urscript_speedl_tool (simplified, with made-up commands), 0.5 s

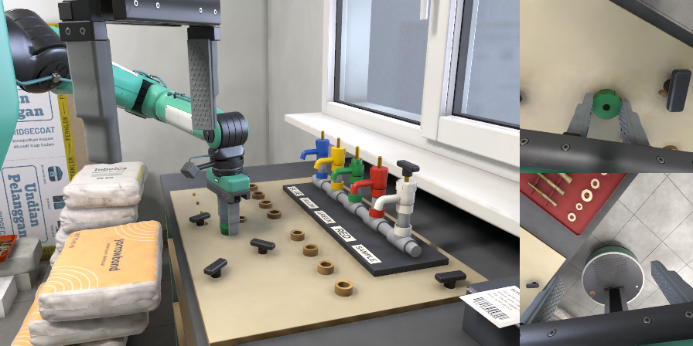R -74 59 327, 0 100 0, -41 0 -91, 110. L -73 376 882, -1 100 1, -51 -1 86, 32. Base. Camera 403, 0 28 96, 100 2 0

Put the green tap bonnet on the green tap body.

right: speedl(in_tool([0.000, 0.000, 0.000, 0.00, 0.00, 0.00]), a=5)
right: rq_move(0)
left: speedl(in_tool([-0.007, -0.002, -0.066, 0.01, -0.01, -0.29]), a=5)
left: rq_move(255)
set_base([0.000, 0.000, 0.000])
